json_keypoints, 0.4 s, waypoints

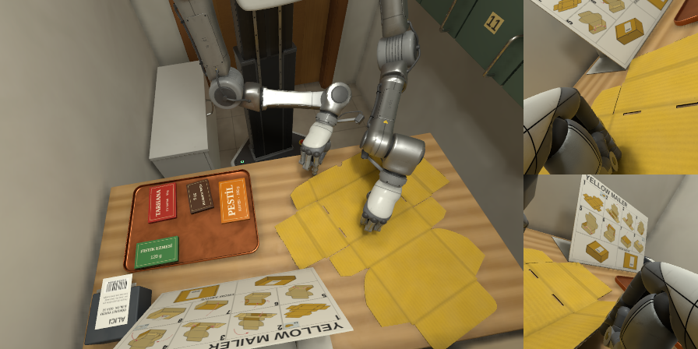R 435 -30 57, 32 -19 -93, 51 -79 34, 0, tips 22 47 87, 19 51 134, 6 47 80, -11 43 72. L 624 46 17, 8 -6 -99, -70 71 -10, 0, tips 22 -48 87, 19 -52 134, 6 -47 81, -11 -43 71. Base. Camera 807 -281 751, -52 11 -85, 32 94 -7
{"right": {"points": [396.1, -7.5, 168.8, 429.7, -22.2, 54.1, 439.9, -38.0, 60.9], "thumb": [22.4, 47.3, 86.8], "index": [18.7, 50.7, 134.2], "middle": [6.5, 47.2, 80.4], "ring": [-10.9, 43.0, 71.6]}, "left": {"points": [614.6, 53.6, 136.6, 617.0, 52.9, 16.2, 630.9, 38.7, 18.2], "thumb": [22.5, -47.6, 86.7], "index": [18.6, -51.7, 134.1], "middle": [6.2, -46.7, 80.8], "ring": [-11.1, -43.4, 71.4]}, "base": [0.0, 0.0, 0.000]}

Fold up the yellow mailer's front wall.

{"right": {"points": [404.5, -7.6, 166.5, 439.6, -21.3, 52.1, 449.8, -37.1, 58.9], "thumb": [22.2, 48.0, 87.4], "index": [17.4, 59.9, 136.7], "middle": [6.2, 46.9, 80.0], "ring": [-10.9, 43.0, 71.5]}, "left": {"points": [614.9, 53.3, 124.6, 615.5, 53.3, 4.2, 629.4, 39.0, 5.9], "thumb": [22.4, -47.9, 86.8], "index": [18.3, -53.3, 134.7], "middle": [6.2, -46.8, 80.8], "ring": [-11.1, -43.3, 71.9]}}
